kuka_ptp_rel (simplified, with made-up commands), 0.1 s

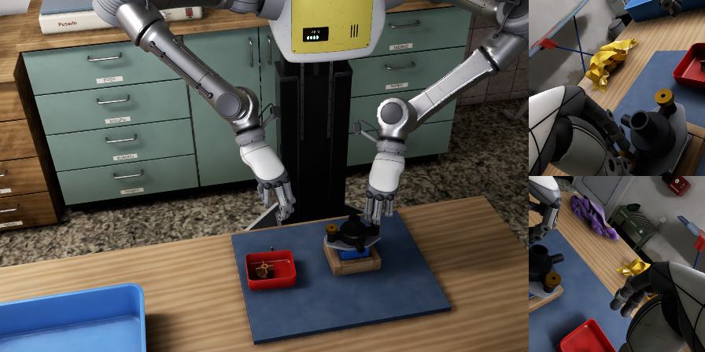R joints 95 70 -112 109 -117 30 -125, 590 -229 200, 0 0 -100, 92 39 0, 59, tips 12 13 134, 26 88 135, 7 89 135, -11 43 71. L joints 90 39 -115 113 28 -48 104, 600 0 141, 0 1 -100, -91 42 1, 5, tips 17 -39 134, 25 -62 135, 7 -58 134, -11 -43 71. Torso joints 742. Base. Camera 1642 -366 1061, -80 9 -59, 13 99 -3

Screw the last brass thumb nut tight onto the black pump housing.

R: PTP_REL {A1 -0.02, A2 -0.03, A3 -0.02, A4 -0.06, A5 0.03, A6 -0.05, A7 -0.04}
R: GRIP(59.4)
L: PTP_REL {A1 2.08, A2 -0.08, A3 -3.33, A4 -3.56, A5 0.81, A6 13.16, A7 -9.70}
L: GRIP(8.3)
L: SET_middle({middle_x 0.7, middle_y -2.3, middle_z 1.0})
